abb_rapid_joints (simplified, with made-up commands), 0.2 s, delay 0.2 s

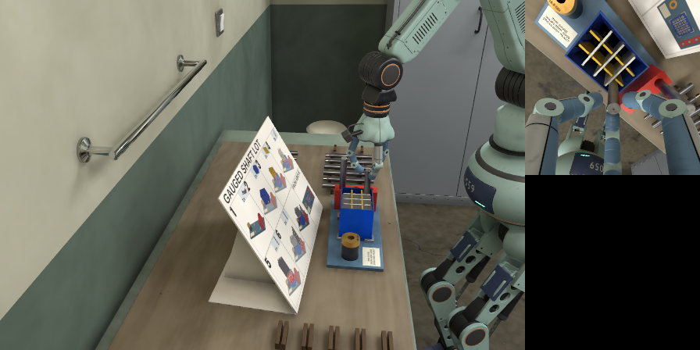R joints -11 18 111 -2 43 108, 434 88 174, 2 0 -100, -8 -100 0, 22, tips 0 -21 145, 18 11 145, -12 7 146. Torso joints 280. Base. Camera 873 1106 750, -15 -87 -47, -98 18 -3
MoveAbsJ [-11.4,17.7,110.9,-2.5,42.6,107.6], v10, fine, tool0;
g_MoveTo 22.1;
Set_thumb [0.0,-21.5,145.1];
Set_index [18.4,11.5,145.2];
Set_middle [-12.0,7.1,145.7];
Set_torso [279.8];
Set_base [0.0,0.0,0.0];

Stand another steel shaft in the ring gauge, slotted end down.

g_MoveTo 18.7;
Set_thumb [0.0,-19.0,146.1];
Set_index [16.4,9.8,146.7];
Set_middle [-12.7,7.0,145.7];
Set_base [0.2,0.1,0.0];
